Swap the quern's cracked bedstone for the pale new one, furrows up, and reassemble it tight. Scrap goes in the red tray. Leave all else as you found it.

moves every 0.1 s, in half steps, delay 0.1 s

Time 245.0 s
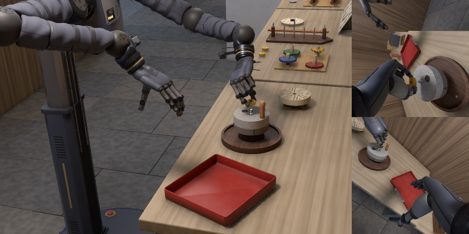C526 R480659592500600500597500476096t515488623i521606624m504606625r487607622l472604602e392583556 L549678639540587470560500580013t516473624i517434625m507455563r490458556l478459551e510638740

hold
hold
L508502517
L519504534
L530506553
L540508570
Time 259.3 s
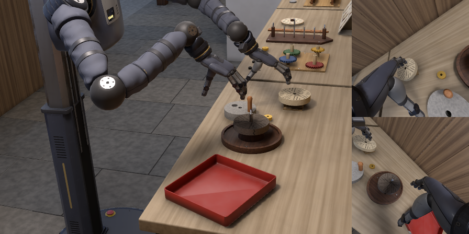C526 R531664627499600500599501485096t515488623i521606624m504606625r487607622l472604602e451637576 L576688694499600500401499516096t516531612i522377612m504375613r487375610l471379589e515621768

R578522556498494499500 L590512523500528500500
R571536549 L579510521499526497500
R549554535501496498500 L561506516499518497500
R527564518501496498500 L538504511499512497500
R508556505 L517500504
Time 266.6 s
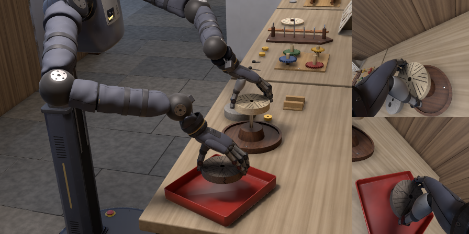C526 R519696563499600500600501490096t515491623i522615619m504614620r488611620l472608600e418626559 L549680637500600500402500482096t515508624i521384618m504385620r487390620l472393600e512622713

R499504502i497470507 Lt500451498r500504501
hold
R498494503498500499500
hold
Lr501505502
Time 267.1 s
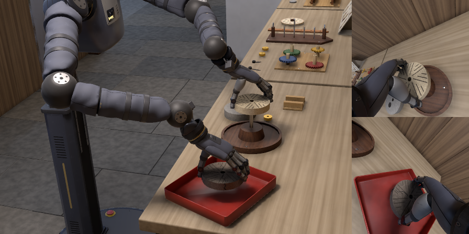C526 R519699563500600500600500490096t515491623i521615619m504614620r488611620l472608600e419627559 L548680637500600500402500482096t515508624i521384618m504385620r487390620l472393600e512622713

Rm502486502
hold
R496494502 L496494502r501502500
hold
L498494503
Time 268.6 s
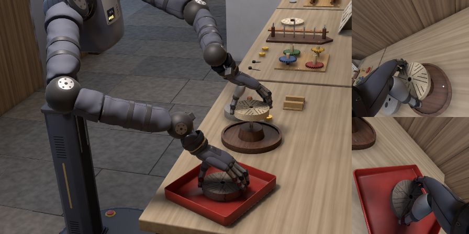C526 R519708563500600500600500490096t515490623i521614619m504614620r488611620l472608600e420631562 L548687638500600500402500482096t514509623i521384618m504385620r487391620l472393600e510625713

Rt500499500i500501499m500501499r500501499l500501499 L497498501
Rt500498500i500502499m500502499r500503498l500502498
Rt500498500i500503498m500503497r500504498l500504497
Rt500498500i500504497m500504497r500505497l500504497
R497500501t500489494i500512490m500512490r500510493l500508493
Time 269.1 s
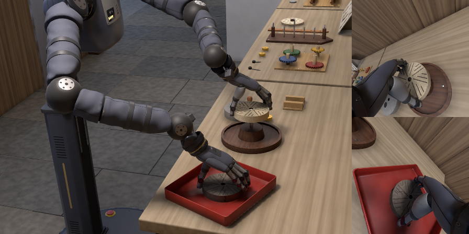C526 R519708564500600499600500490096t515486622i522619616m504618617r488615617l472610598e420631562 L548687638500600500402500482096t515509623i521384618m504385620r487391620l472393600e510625713

Rt500484490m500512491r500509493l499510491 Lt502452499i497531507
Ri499506495m500507495r500505496l499509492
Rt499494495i499499501m500499501l499504496
Rt500499499i500495504m500495504l500501499
Ri500494505m500495505
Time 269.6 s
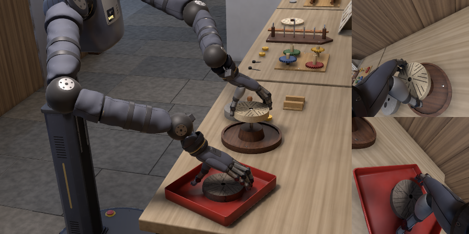C526 R519708563500600499600500490096t515471613i521626610m504626611r487623611l471618591e420631562 L548687638500600500402500482096t516509623i520385618m504386621r487391620l472393600e510625713

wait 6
Lt500452499i498531507
hold
hold
R499484502 L498512499
R499466502 L498530499
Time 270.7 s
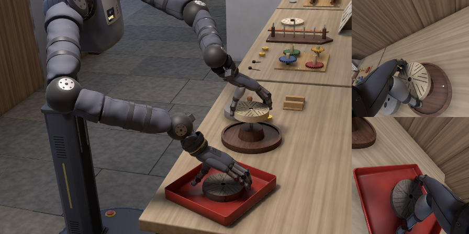C526 R519708564500600500600500490096t515471613i521622614m504623615r487623611l471619591e420631562 L548687638500600500402500482096t516509623i520385618m504386621r487391620l472393600e510626712

R500452500 L497540501
R497444501 L497540501t499452499
R494440501 L497530501
R489440502 L497522501t499464502i499523506m501514502r501505502
R476438503 L497512501t500488502i499507503m501505501r500502501l500499500
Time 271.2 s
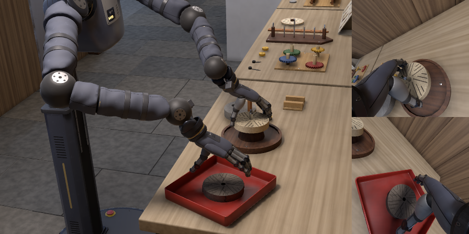C526 R519694564500600499600500490096t515471613i521622614m504623615r487623611l471619591e417624558 L548698638500600500402500482096t515509623i520385618m504386621r487391620l472393600e507630711

R462436504 Lt501501500i500499500m500499500r500499499
R457440503 Lt501502499i500498498m500498498r500498498l500498498
R459446504 Lt500503498i500497497m500497497r500497498l500496497
R468460505 Lt500504498i500497497m500496497r500496497l500495497
R479474503 Lt500511495i500492493m500492494r501489493l500489491
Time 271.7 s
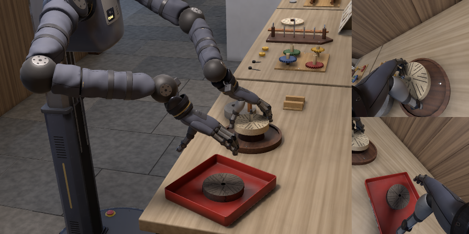C526 R509678565500600499600500490096t515471613i521622614m504623615r487623611l471619591e407610554 L548699638500600500402500482096t515512622i521381615m504382618r486388618l472390598e506631710

R489488502 Lt501514493i500493495m500494496l500492493
Lt501512494i500498499m500498499l500495495
Lt498506496i500503503m500501501
Lt499502498
Lt499501499
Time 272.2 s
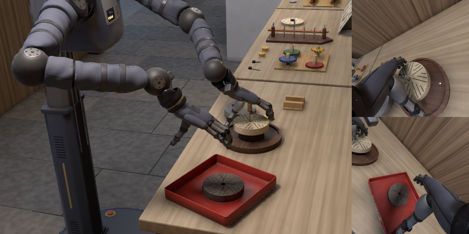C526 R507676565500600499600500490096t515471613i521622614m504623615r487623611l471619591e405609554 L548699638500600500402500482096t515527614i521377612m504377615r487378611l471382591e506631710

hold
R501500498
L502500501
hold
hold
hold
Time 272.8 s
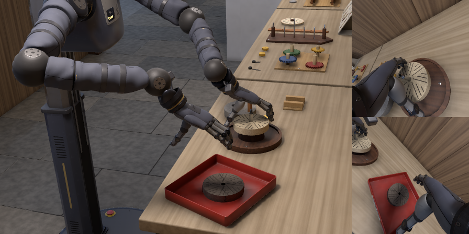C526 R507676565500600499600500490096t515471613i521622614m504623615r487623611l471619591e406609554 L548699638500600500402500482096t515528614i521378613m504377615r487377611l471381591e506630711

L499480502e509486504
L499460502e516478508
L502446501e518474509
L500438500
L498436506
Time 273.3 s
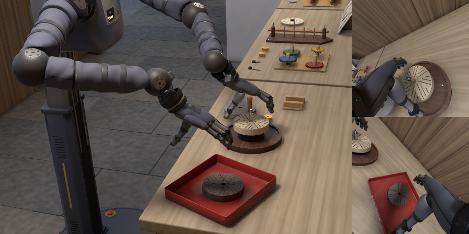C526 R507676565500600499600500490096t515471613i521622614m504623615r487623611l471619591e406609554 L548688638500600500402500482096t515528614i521378613m504377615r487377611l471381591e510625713

R500500500 L498442518t500502499i500498499m500499499r500498498l499498498
L497462548
L494486578t500502499e527496580
L492504595t500501499m500499499e523502592
L492514603e515508601
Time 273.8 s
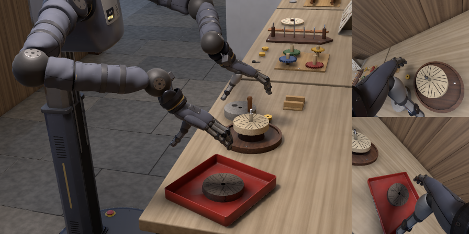C526 R507676565500600500600500490096t515471613i521622614m504623615r487623611l471619591e406609554 L547679653501600500402500482096t515530613i521376612m504376614r487376609l470380589e517622729

L491518604e507510603
L492518603e501506601
L492516595e496502590
L493514584e492500581
L495510562e492498559
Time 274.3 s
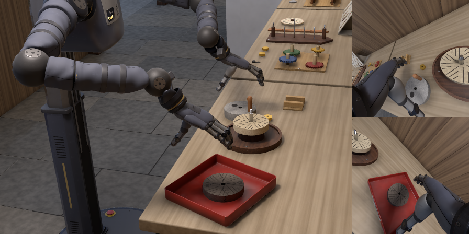C526 R507676565500600500600500490096t515471613i521622614m504623615r487623611l471619591e406609554 L545684680500600500402500483096t515530612i521376612m504375613r487376609l470380589e516624756

L497508541
L498504521
hold
hold
hold
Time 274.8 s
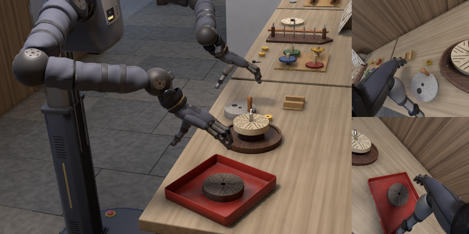C526 R507676565500600499600500490096t515471613i521622614m504623615r487623611l471619591e406609554 L544685686500600500402500483096t515530612i521376612m504375613r487376609l470380589e515624761

hold
L500518500
L498540499
L498562499
L500574500t500496502i500504503m500504503r500503503l501502502e489530488
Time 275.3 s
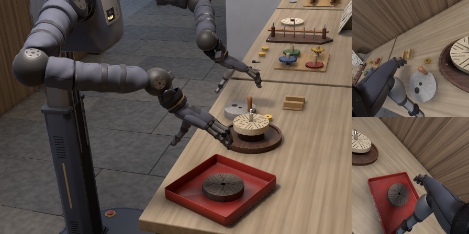C526 R507676565500600499600500490096t515471613i521622614m504623615r487623611l471619591e406609554 L544693685500600500402500482096t515530612i521376612m504375613r487376609l470380589e514628760

L498568499t500491505i500506503m500503501r500504503l501503504e489526488
L498554499t500497501i500503502m500503502r500502502l501501501e490522489
L499544502t500491505i500506503m500503501r500501501l501502502
L500532500t501475509i500515505m500508502
L498516499t503456511i499524507m500512503
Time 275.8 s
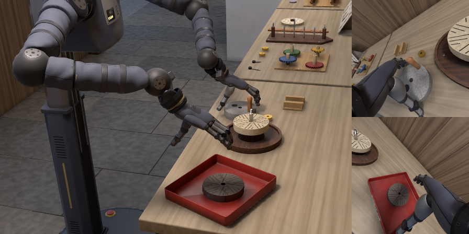C526 R507676565500600499600500490096t515471613i521622614m504623615r487623611l471619591e406609554 L544708685500600500402500482096t515517619i521384617m504382616r487379612l472383593e511634758

Lt500508496i500498499m500497499r500502502l500501501
Lt500502500i500505503m500499501r500505504l500504503
Lt501487503i500514505m500504501
Lt503462506i500523507m500511503
L497502501t503463504i500523506
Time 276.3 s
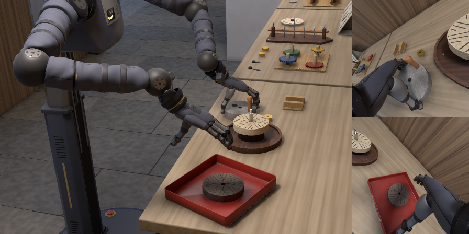C526 R507676565500600499600500490096t515471613i521622614m504623615r487623611l471619591e406609554 L544708685500600500402500482096t515510622i521385617m504385617r487383616l472388596e511634757

Lt503460502i500528508m500513505r500505503l500503503
Li499529508m500514504l500504503
Lt502460501i498530508m500515504r500505502l500504503
Lt502458500i498532508m500516504r500504502l500504503
Lm501516504
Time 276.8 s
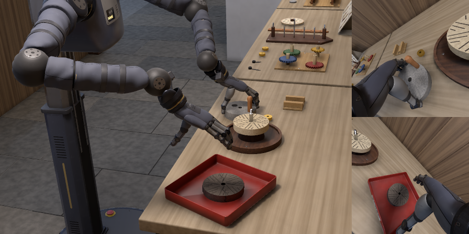C526 R507676565500600499600500490096t515471613i521622614m504623615r487623611l471619591e406609554 L544708685501600500402501483096t515509623i521385618m503386619r487389619l472392600e511634758

hold
Lr500508502
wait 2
L497490501
L497472501
L501450498t500455500m501513503r501504501
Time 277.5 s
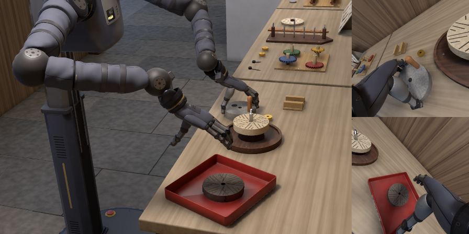C526 R507676565500600499600500490096t515471613i521622614m504623615r487623611l471619591e406609554 L544707686500600500401501483096t517510622i521386619m504387620r487393621l472394601e512633758

L501430498t499454500i499529506m501512502r501496499e515468510
L500412500e517460511
L501402496r501505501e516460508
L503402481r500508502e518460490
L503414463e520464470
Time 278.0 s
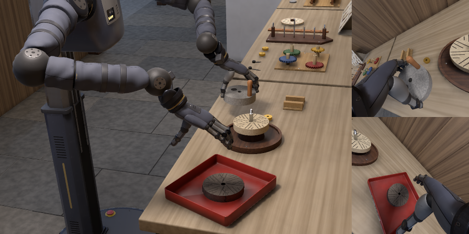C526 R507676565500600499600500490096t515471613i521622614m504623615r487623611l471619591e406609554 L544687685500600500402500482096t516510623i522386620m504387621r488392620l472394601e516624760

L506438437e518476443
L507466416e513490418
L508486405e507498406
L508496405e499500403
L508500405e492500404
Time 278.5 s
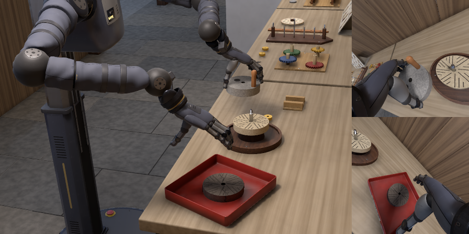C526 R507676565500600499600500490096t515471613i521622614m504623615r487623611l471619591e406609554 L546676664499600500402500482096t516510623i522386619m504387620r487392621l472394601e518621738

L507500406e486498405
L506500415e482496414
L506500430e481496427
L505498448t499454499i498529506m501512501r501506502e483496446
L502498468e488498463
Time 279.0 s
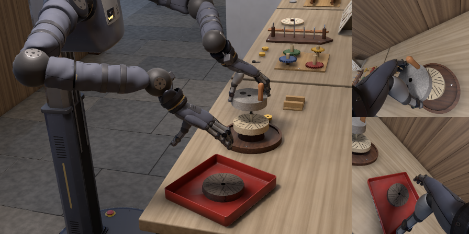C526 R507676564500600499600500490096t515471613i521622614m504623615r487623611l471619591e406609554 L548678641499600501402499482096t516510623i522386619m504387620r487392621l472394601e513621716

L500496486e494498484
Le499498497
hold
hold
hold
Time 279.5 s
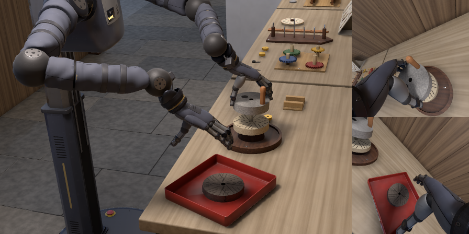C526 R507676565500600500600500490096t515471613i521622614m504623615r487623611l471619591e406609554 L549678638500600500402500482096t516509623i521385619m504386620r488391621l472394601e512621714

L500504500
L500512500
L500516500t498455499i497530507m502512502r502508502
L500514500
L498514499
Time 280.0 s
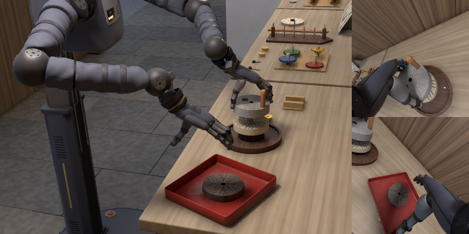C526 R507676565500600499600500490096t515471613i521622614m504623615r487623611l471619591e406609554 L549682638500600500402500482096t516509623i521385619m504386620r488391621l472394601e511623713

L497512501
L499506502
hold
hold
hold
hold
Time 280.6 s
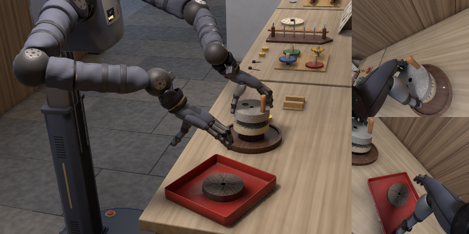C526 R507676565500600500600500490096t515471613i521622614m504623615r487623611l471619591e406609554 L549685638500600500402500482096t515509623i521385619m504386620r488391621l472394601e511624713

hold
L497494501
hold
Lr502509503
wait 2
L499508502m502511501r502504501
L499522502
L498526499
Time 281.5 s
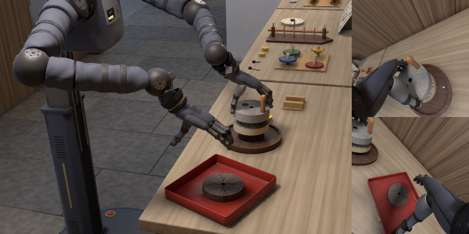C526 R507676565500600499600500490096t515471613i521622614m504623615r487623611l471619591e406609554 L549687638500600500402500482096t515509623i521385619m504386620r488391621l472394601e510625712

L498522499t500466502i497523506m501509501r501504501
L499510502t500489502i499507503m500503501r500502501
L499500502t501501500i500499500m500499500r500499500l500499499
Lt501502500i500498499m500498499r500498499l500498498
Lt500502500i500497497m500497497r500497498l500496497
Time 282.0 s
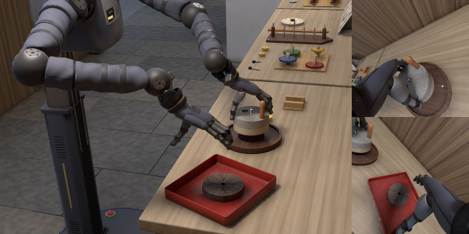C526 R507676565500600499600500490096t515471613i521622614m504623615r487623611l471619591e406609554 L549691638501600500402501482096t514512622i521383618m504384619r488389621l472394601e509627712

Lt500502500i500496497m500496497r500496497l499493495
Lt501511495i500489491m500488491r500492494l499489491
Lt506520487i500491492m500488491r500492494l500491493
Lt502515490i500496496m500493495r500492494l500494495
Lt499505495i500502502m500501501l499495496
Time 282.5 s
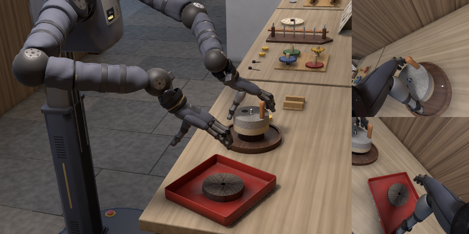C526 R507676565500600499600500490096t515471613i521622614m504623615r487623611l471619591e406609554 L549690638500600500402500482096t518529615i521373610m504372610r488380614l472386595e509627712

Li500505504m500505504l499496496
Lt498498501m500506505l499497497
hold
hold
hold
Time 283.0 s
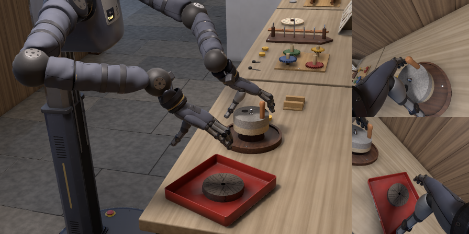C526 R507676565500600499600500490096t515471613i521622614m504623615r487623611l471619591e406609554 L549691638500600500402500482096t515529613i521378613m504378615r488377611l472382592e509627712

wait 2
L500500500
hold
L500502500
hold
L500500500
hold
L500496500
L500484500
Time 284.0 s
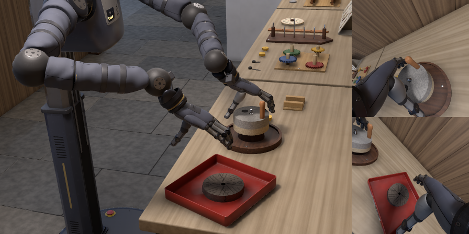C526 R507676565500600499600500490096t515471613i521622614m504623615r487623611l471619591e406609554 L549691637500600500402500482096t515529613i521378613m504378615r488377611l472382592e509627712

L500470500e511480502
L502454501
L501440503
L499436502
L500440500
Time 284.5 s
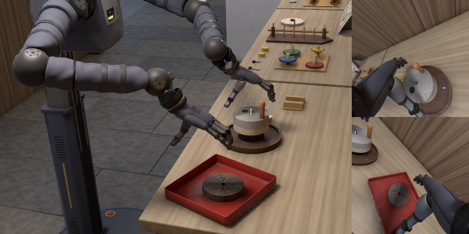C526 R507676565500600499600500490096t515471613i521622614m504623615r487623611l471619591e406609554 L549677638500600500402500482096t515529613i521378613m504378615r488377611l472382592e512621713

L500454500
L500470500
L500486500
hold
hold
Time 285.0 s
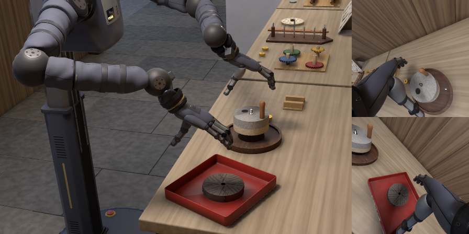C526 R507676565500600499600500490096t515471613i521622614m504623615r487623611l471619591e406609554 L549670637500600500402500482096t515529613i521378613m504378615r488377611l472382592e514618714

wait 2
Lt500499501i499501501m500501500
Lt500496503i498505504m500515503r499509504l499500500
Lt502491506i496510507m500555495r499541505l501520512
Lt502488508i495514509m501569474r501575481l505557510
Lt501488507i496512507m502555461r503568456l507574482
Lt501492504r502537456l505554457
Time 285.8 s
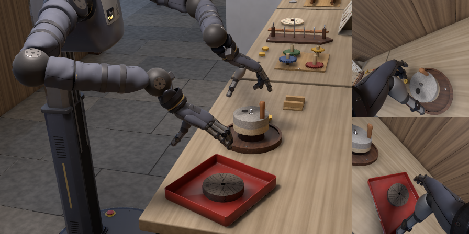C526 R507676565500600499600500490096t515471613i521622614m504623615r487623611l471619591e406609554 L549670637500600500402500482082t517517621i516391622m505448593r489451595l476440601e513618714

Lt498495501m501507486r501508475l503522463
Lm501502493r501501490l501502481
Lt498499500m500501495
L502500504500504500500t500491502i500504501m500501496r500501497l500499496
L509502515504520498500t500482502i500512501e513492528
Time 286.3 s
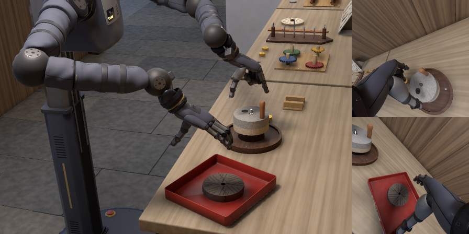C526 R507676565500600499600500490096t515471613i521622614m504623615r487623611l471619591e406609554 L549670638500600500401500484068t515510623i515398625m506456575r490460567l478461561e514618714

L516506530509540494500i500512500e523488553
L522508543510556492500t500488500i500508499e527490572
L526510548513562492500t500490499i500509499e523490585
L526512551513566492500t500489500i500513500e519486587
L526512551513566492500t500495500i500512500e515484586
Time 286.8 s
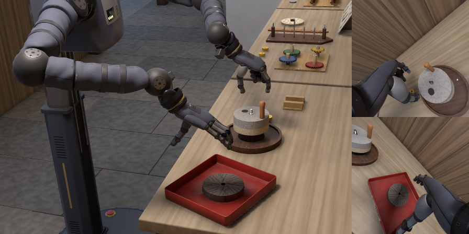C526 R507676565500600499600500490096t515471613i521622614m504623615r487623611l471619591e406609554 L555673649510599509406506535036t515488624i515417625m506456574r490460566l478461560e520614734

L526510548513566492500t500496500i500505500e510480583
L524512547513566492500t500498500i500502500e504482577
L524514547513566492500e502478570
L523516546513566492500t501491499i501512499m500500499r500500499l501500499e500476558
L520520539513566492500t500499500i500501500m501500500l501500500e499472545
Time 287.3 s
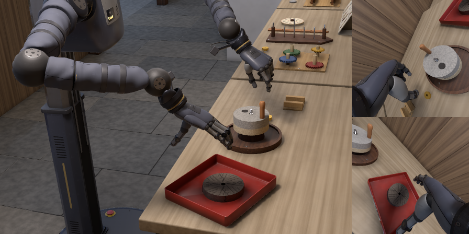C526 R507676565500600499600500490096t515471613i521622614m504623615r487623611l471619591e406609554 L563677662525596510446505584026t515482624i516426625m506456574r490460566l478461559e521608753

L516526534511564490500m500500501e501468527
L513526528508558491500m500500501e502472516
L510524521505550492500e502474504
L510524518501546491500e502480501
L507524514499542490500e498506506
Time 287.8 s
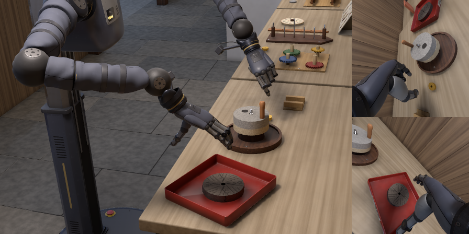C526 R507676565500600499600500490096t515471613i521622614m504623615r487623611l471619591e406609554 L566683669536593500496501600027t515483624i515424625m506456575r490460566l479461559e522601757

L506526513498538492500e490552519
L502526511498538492500e481576528
L502532511498544492500e474596518
L503538509498552489500e469600504
L502542508496554488500e470586487
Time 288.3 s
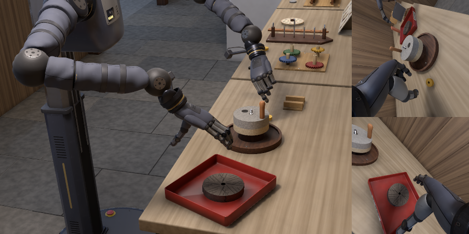C526 R507676565500600499600500490096t515471613i521622614m504623615r487623611l471619591e406609554 L568692671541590483536502593027t515483624i515424625m506456575r490460566l479461559e516622761

L499540504496550488500
L501532503497538491500
L500516500499520494500
L500504500
hold
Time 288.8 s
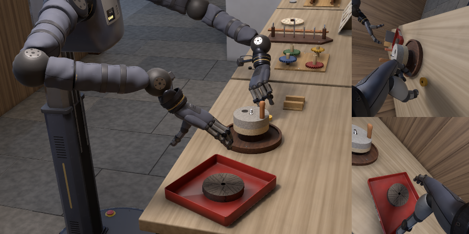C526 R507676565500600499600500490096t515471613i521622614m504623615r487623611l471619591e406609554 L568698672540587469560501580027t515483624i515424625m506456575r490460566l479461559e513631756

hold
hold
L500500500
Le492516497
Le484532495
Le481536492
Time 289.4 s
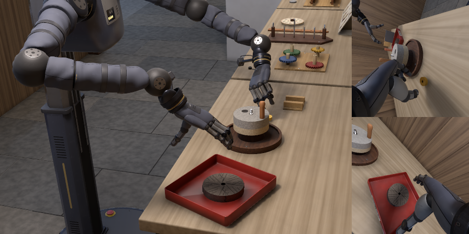C526 R507676565500600499600500490096t515471613i521622614m504623615r487623611l471619591e406609554 L568698672540587470560500580027t515483624i515424625m506456575r490460566l479461559e512634756

Le481534490
Le482532488
Le481532485
Le480532482
Le480530480
